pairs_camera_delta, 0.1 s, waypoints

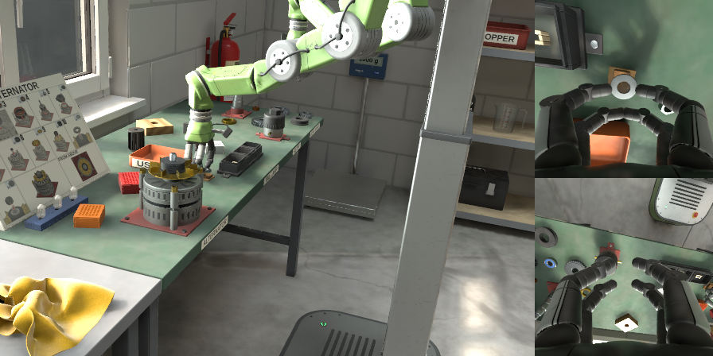R 89 -344 1963, -7 93 36, -9 35 -93, 23, tips 18 -19 146, 18 20 147, -18 19 146, -18 -19 147. L -195 -23 1673, -8 93 36, -23 33 -92, 28, tips 18 22 131, 18 -23 131, -18 -6 130, -18 6 130. Base. Camera 614, 8 -93 -36

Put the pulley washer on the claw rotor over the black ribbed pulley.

R: position x=+0 y=-1 z=-1 rotation rx=-0.1 ry=+0.5 rz=+0.0 grip=+1 thumb thumb_x=+0 thumb_y=+0 thumb_z=+0 index index_x=+0 index_y=+0 index_z=+0 middle middle_x=+0 middle_y=-1 middle_z=+0 ring ring_x=+0 ring_y=+0 ring_z=+0 | L: position x=-5 y=-26 z=-49 rotation rx=-0.1 ry=-0.8 rz=-0.7 grip=-14 thumb thumb_x=+0 thumb_y=-7 thumb_z=-3 index index_x=+0 index_y=+10 index_z=-4 middle middle_x=+0 middle_y=+7 middle_z=-4 ring ring_x=+0 ring_y=-7 ring_z=-4 | base forward=+0 left=+0 turn_left=+0.0
